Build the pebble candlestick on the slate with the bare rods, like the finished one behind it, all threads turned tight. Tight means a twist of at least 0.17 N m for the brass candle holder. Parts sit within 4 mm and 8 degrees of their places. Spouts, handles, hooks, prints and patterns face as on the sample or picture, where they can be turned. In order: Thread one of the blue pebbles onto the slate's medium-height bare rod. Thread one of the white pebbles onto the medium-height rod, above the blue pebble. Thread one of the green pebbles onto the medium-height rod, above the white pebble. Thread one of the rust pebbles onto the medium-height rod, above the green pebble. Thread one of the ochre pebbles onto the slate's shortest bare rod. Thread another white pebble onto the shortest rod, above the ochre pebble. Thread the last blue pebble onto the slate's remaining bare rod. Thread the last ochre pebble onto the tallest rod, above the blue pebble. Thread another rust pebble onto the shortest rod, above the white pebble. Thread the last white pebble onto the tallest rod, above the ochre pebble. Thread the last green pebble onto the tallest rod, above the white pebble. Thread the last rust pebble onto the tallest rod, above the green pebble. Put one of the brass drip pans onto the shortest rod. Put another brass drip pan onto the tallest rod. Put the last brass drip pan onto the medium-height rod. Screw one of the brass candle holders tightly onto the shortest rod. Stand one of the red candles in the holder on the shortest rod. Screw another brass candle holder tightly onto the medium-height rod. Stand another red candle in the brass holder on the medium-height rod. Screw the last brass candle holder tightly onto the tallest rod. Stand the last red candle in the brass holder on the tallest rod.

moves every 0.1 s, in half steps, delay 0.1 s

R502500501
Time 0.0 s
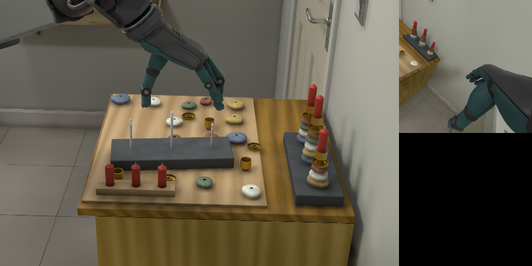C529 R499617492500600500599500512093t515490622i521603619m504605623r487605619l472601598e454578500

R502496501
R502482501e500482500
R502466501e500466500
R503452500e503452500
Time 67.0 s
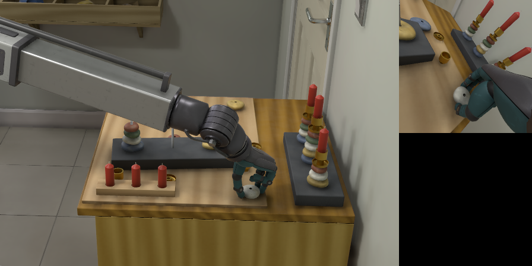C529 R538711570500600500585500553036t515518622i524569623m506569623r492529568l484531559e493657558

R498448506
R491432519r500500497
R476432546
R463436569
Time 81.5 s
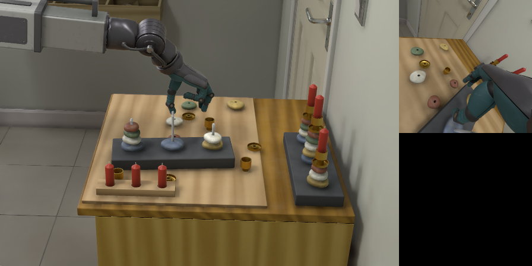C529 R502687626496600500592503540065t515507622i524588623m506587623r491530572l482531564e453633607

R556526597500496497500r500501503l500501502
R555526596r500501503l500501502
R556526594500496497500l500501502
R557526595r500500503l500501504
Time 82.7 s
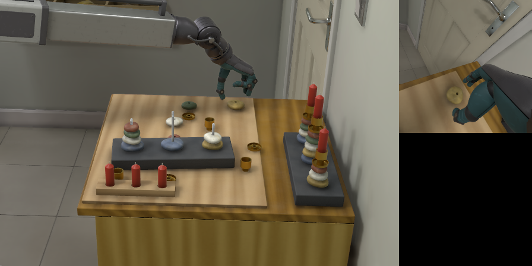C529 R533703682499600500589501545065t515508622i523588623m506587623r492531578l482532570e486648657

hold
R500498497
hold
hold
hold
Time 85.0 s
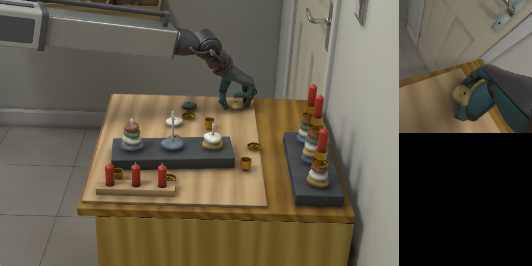C529 R534711683500600500589500546053t515514622i523583623m506581623r492531579l482532570e488657658

Rt500502500m500494500
Rt500502500i500498500m500494500
Rt500499500m500499500
Rt500498500
Ri500499500
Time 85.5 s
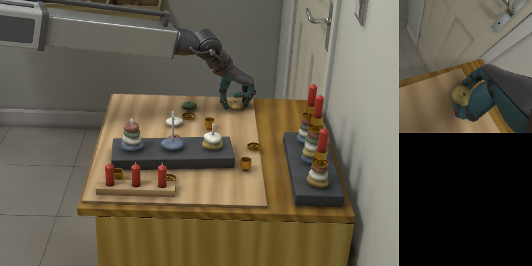C529 R534711683500600500589500546048t515514622i524581623m506575623r492531579l482532570e488657658

hold
Ri500499500
hold
Ri500499500
hold
Rt500504499i500502499m500497499r500500499
Rt501510499i500499500m500494499r500499496l501500498
Rt501516497i499496500m500491498l502499496
Rt501516497i499494500m500490497r500499496
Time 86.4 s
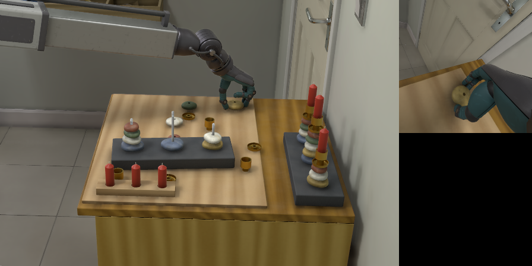C529 R534711683500600500589500546046t515516622i524580623m506574623r492531578l482532570e488657658

Rt500516497i500494500m500488497r500499496l502499496
Ri500495499m500486496r500499496l501499496
Rt500516497r500499496l501499496
Rr500499496l501499496
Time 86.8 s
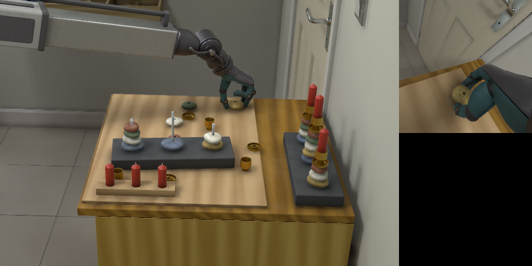C529 R534711683500600500589500545042t516518622i523575623m507574623r492530573l483531564e488657658

R500494497i500497500m499487497r500499496l501500497
R498480496i500498500r500499496l501500497
R492466482t500517496r500499496
R479454460r500499496l500501498
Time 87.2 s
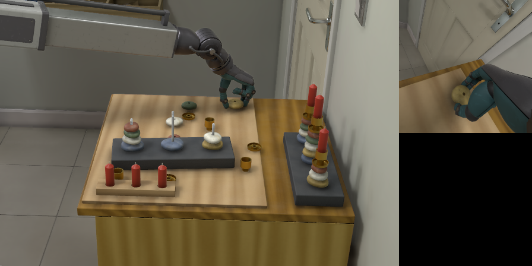C529 R534710683500600500589500546042t516517622i523575623m506573623r492529569l484530560e487655658

R465452437
R455452421
R453454411r499501498
R448456407
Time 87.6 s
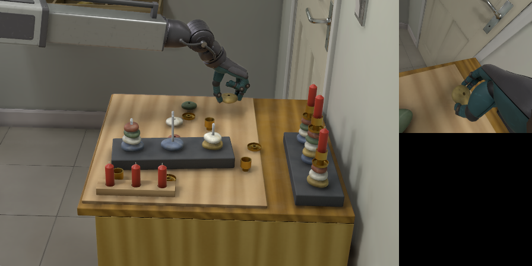C529 R529702674500600500589500546042t516518622i523575623m506573624r492528566l483531557e480647648

R448460407
R448460407
R448460407
R448460407
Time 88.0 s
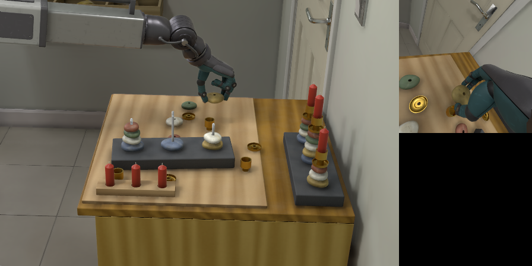C529 R517692653500600500589500546042t516518622i523575623m506573624r492529565l483531557e469639631

R448460407
R450460408
R451460407
R450462408
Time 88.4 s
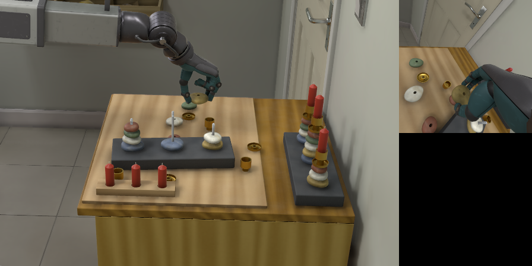C529 R506683633500600500589500546042t516518622i523575623m506573624r492529565l483531557e457632614

R451464410
R453470414
R463482430
R476500455t499516496m500487496r500500498
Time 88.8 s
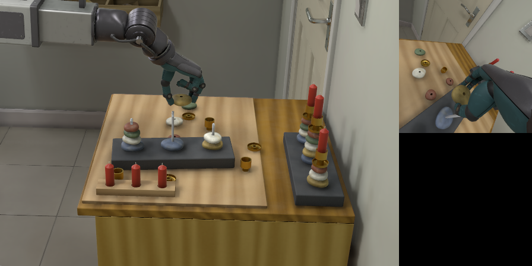C529 R497677617500600500589500546042t516518622i523575623m506573624r492529565l483531557e447626599

R490510475
R496508489499500502500
hold
hold
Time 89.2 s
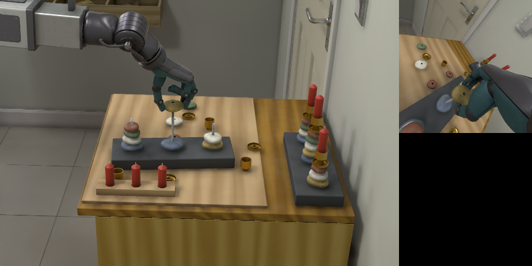C529 R492677608500600500589500546042t515518622i523575623m507573624r492528565l483531557e443626593

hold
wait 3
R502500501
hold
hold
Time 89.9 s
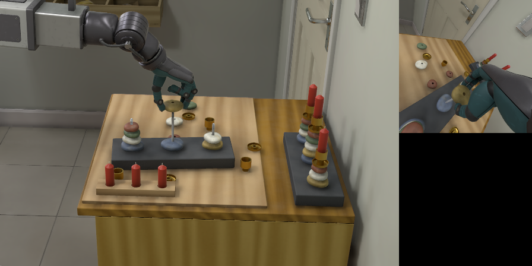C529 R492677608500600499589500546042t515518622i523575623m507573624r492528565l483531557e444626594

hold
R503504500497500503500
R503508500496500505500
R503508500
R501506498
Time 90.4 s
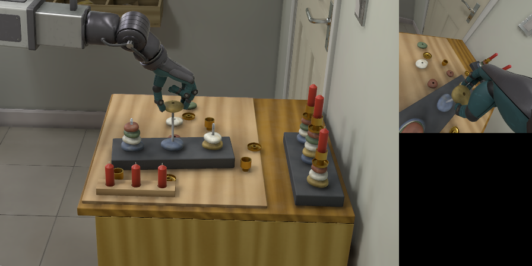C529 R492677608499600498589502546042t515518622i523575623m507573624r492528565l483531557e445626594

R501506498
R501506498
R501506498
R500506500
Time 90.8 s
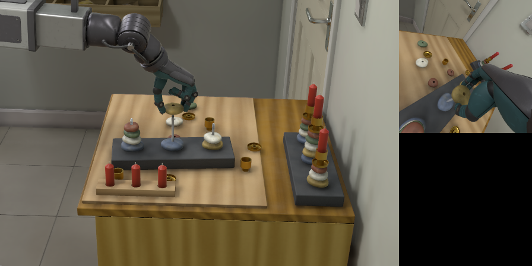C529 R492679608498600498589503546042t515518622i523575623m507573624r492528565l483531557e445627594

hold
hold
hold
R501518498
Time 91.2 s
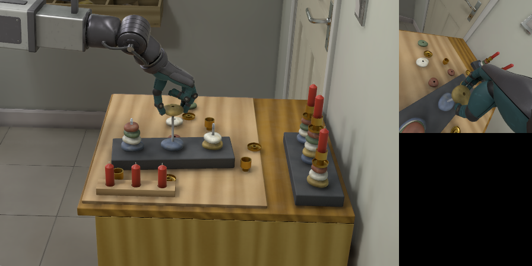C529 R492679608498600498589503546042t515518622i523575623m507573624r492528565l483531557e445628595

R501538498
R501552498
R501556498
R501556498
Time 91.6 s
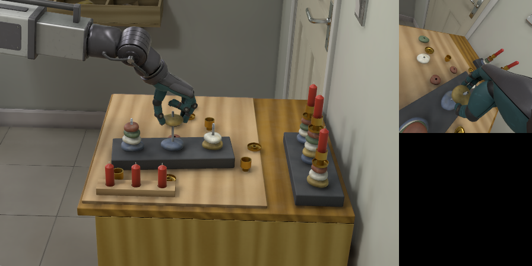C529 R492688608498600498589503546042t515518622i523575623m507573624r492528565l483531557e445633594

R500554500
R500542500
R503528500
hold
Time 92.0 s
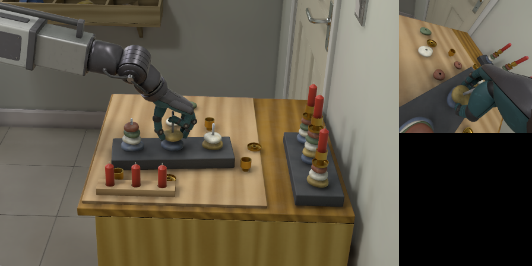C529 R492697608498600498589503546042t515518622i523575623m507573624r492528565l483531557e445642594

R500504500
hold
hold
R501498498t500513498m500490497
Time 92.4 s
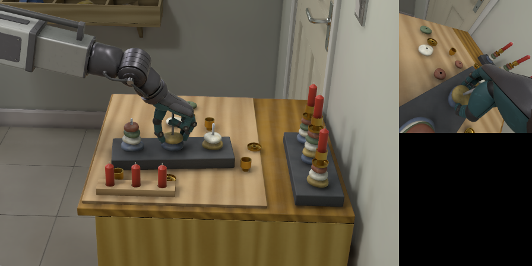C529 R492699608498600498589503546042t515518622i523575623m507573624r492528565l483531557e445644594

R501496498t500504499i500499500m500496499r500500499
Rt500499500i500501500m500501500r500500501
R501494498r499500500
R503482500i500501500m500501500r500500499
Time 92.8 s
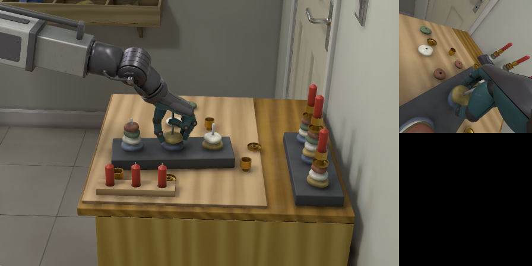C529 R492698608498600498589503546045t515516622i524576623m507575624r492528565l483531557e445643594

R501466498t500499500i500502500m500501500r500500499
R500442500500498500500t500497500i500504500m500504500r500500501l500500502
R503420503t500494500i500507500m500509499r500500503l500499505
R517416514500496500500i500506500r499502506l499500508
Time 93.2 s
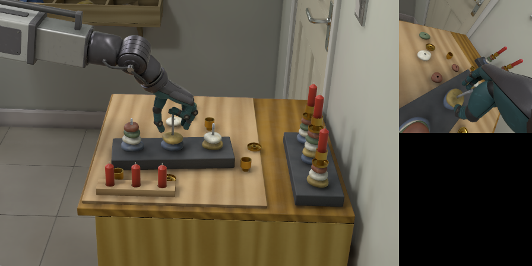C529 R492691608498600498589503546047t515515622i524578623m507577624r492528566l483531557e445637594

R533426532503496500500t500498500r499502506l500500505
R553464552503496500500r500501505l500502508
R565504565501494498500r500500504
R568534568501494498500r500501503l500502505
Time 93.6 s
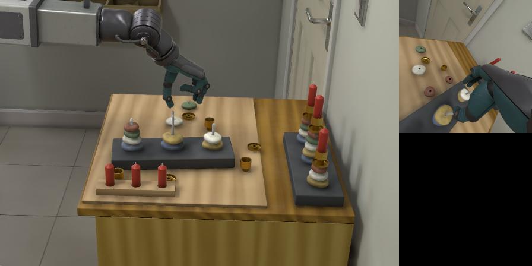C529 R498677615498600498588502548058t515511622i524584623m507584623r492530573l482531565e451626599

R564548567r500501502
R556562560501496498500r500501502
R547574549503496497500l500500502
R533582532
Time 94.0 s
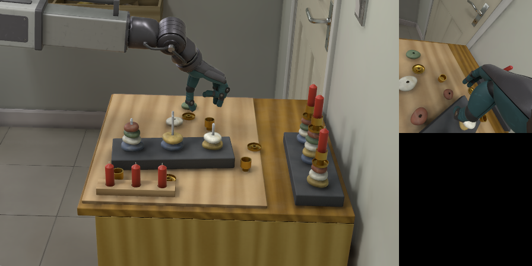C529 R511686629499600499586502551058t515511622i524584623m507584623r492531578l482532569e465633610

R520580517501498498500l500500501
R508564507501498498500
R502544501
R498524499
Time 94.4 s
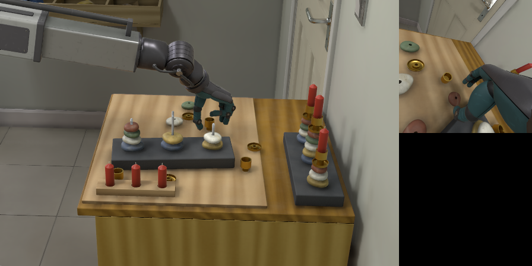C529 R516702634500600500585500553058t515511622i524584623m507584623r492531579l482532571e470647613

hold
hold
hold
R501512498t500503500i500495500m500497500
R501524498t500504500m500495500
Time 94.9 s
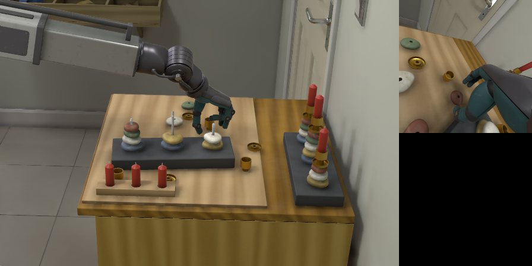C529 R516704634500600500585500553058t515511622i524584623m507584623r492531579l482532571e469650613

R501530498t500504500
R501528498t500503500i500498500m500499500r500500499l501500500
R501522498t500498500i500499500m500499500
R501514498t500501500
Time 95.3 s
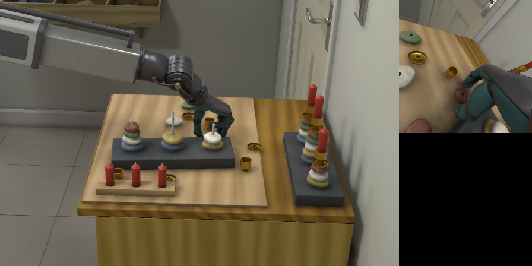C529 R516710633500600500585500553049t515516622i524579623m507580623r492531578l482532571e470654613

R500508500t500504499i500497500m500497499r500500499
Rt500499500i500501500m500499500
Rt500501500i500500501
Ri500502500
Rt500500501i500498500m500499501
